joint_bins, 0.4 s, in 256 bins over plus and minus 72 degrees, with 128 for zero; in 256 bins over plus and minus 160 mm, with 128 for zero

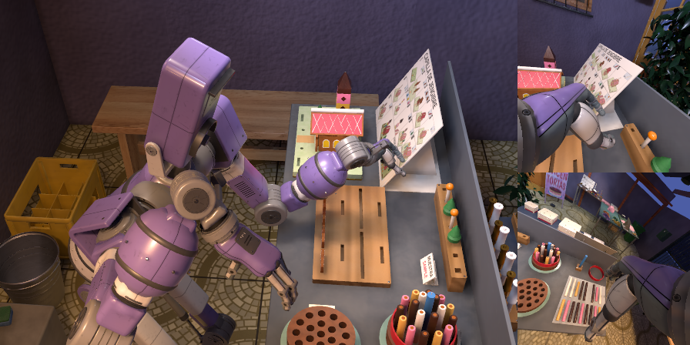R joints 148 62 -64 108 -87 110 -134, 417 -270 1285, 0 0 -100, 100 0 0, 96, tips 15 -12 123, 21 106 124, 4 106 125, -13 107 122. L joints 50 13 21 112 -29 -89 86, 522 494 972, 68 20 -70, 28 -96 -1, 27, tips 15 -18 125, 15 -76 125, 7 -44 74, -10 -40 66. Torso joints 414. Base. Camera 714 -905 2171, -31 68 -66, 92 39 -3

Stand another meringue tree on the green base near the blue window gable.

128 128 128 128 128 128 128 255 128 128 128 128 128 128 128 128 128 128 128 128 144 130 105 86 120 139 159 72 128 128 128 128 128 128 128 128 128 128 128 128 128 128 128 128
